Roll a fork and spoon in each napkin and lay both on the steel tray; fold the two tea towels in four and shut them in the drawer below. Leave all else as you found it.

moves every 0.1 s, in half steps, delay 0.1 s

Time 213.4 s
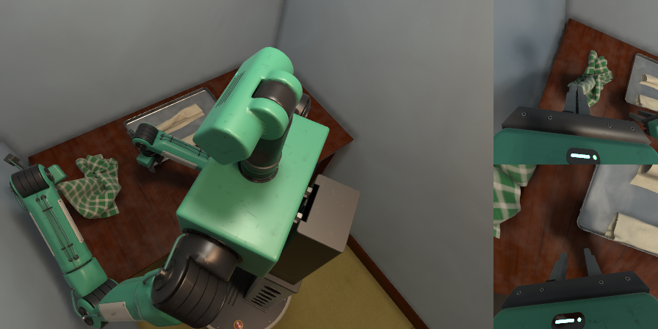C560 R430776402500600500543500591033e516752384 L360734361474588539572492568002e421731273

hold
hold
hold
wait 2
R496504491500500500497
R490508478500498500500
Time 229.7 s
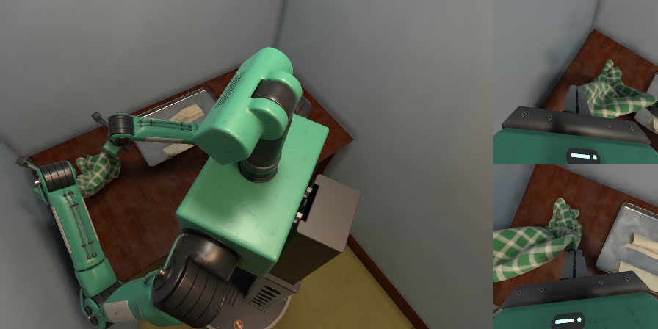C560 R398748403463591517538498593002e497739420 L363731355452584523551506586002e425734272

R498450529506502513500 L507482497506494504500
R498448529505502515500 L507482497506494504500
R498446529505504515500 L508480498506494504500
R497446528507504515500 L508480498506494504500
R496446526507502515500 L509478496506492504500
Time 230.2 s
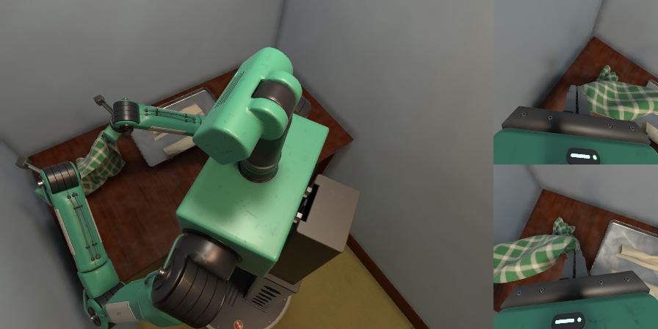C560 R397735411453585522540499592002e497737425 L364727355448581525546503589002e426735272

R496446526504502514500 L508478494506492504500
R497456521503502512500 L507482497
R498470514503502507500 L505488498503498503500
R501484506 L504492498503498501500
R502492499501500502500
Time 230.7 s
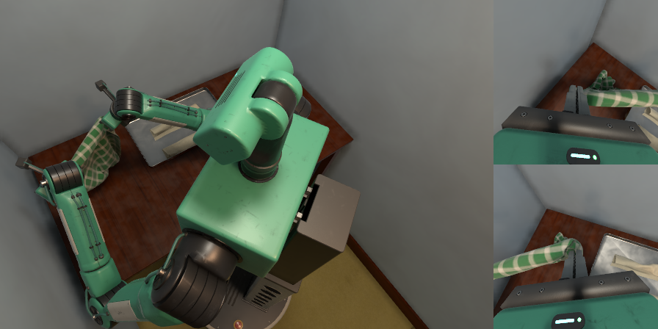C560 R395723417445579526542499591002e496735429 L366722354444579526542500591002e427736273

R501498497
hold
hold
hold
hold
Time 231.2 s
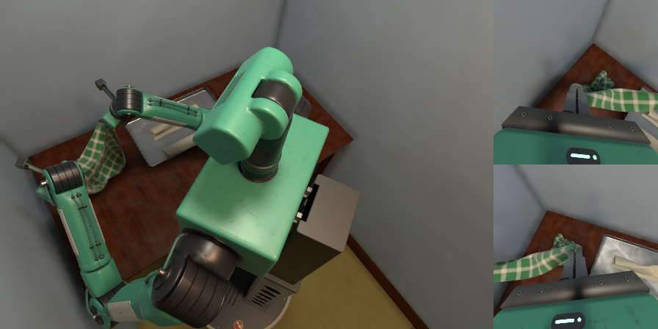C560 R395723417444579526542499591002e496735429 L366722354444579526542500591002e427736273

R501498497
hold
hold
hold
hold
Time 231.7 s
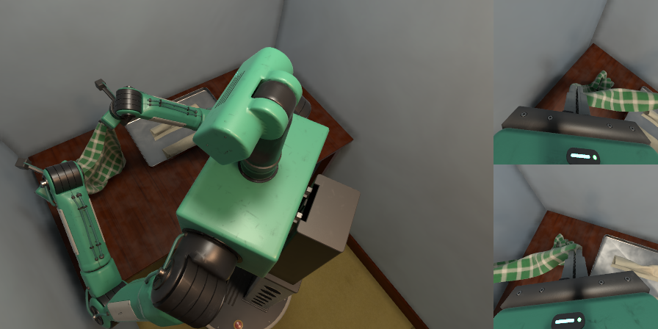C560 R395723417444579526542499591002e496735429 L366722354444579526542500591002e427736273

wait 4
R504484500502500504500 L502486499502500504500
R506470504503500507500 L501470497503500507500
R508450507506500513500 L503452497506500513500e486490493
R506440508507500516500 L504440494507500516500
R508432507507500516500 L504436494508500518500
R508432507507500516500e494484520 L504434494508500518500
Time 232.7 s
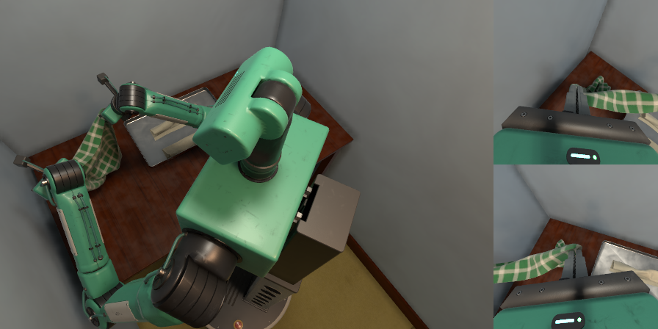C560 R396714419438573529542500591002e496733431 L366714354438573529542500591002e425734272

R509432509508500518500 L502432495508500518500
R509432509508500518500 L502432495507500516500
R510434507507500516500 L504434494507500516500
R510432507507500516500 L504432494508500518500
R510430507507500516500 L504434494508500518500
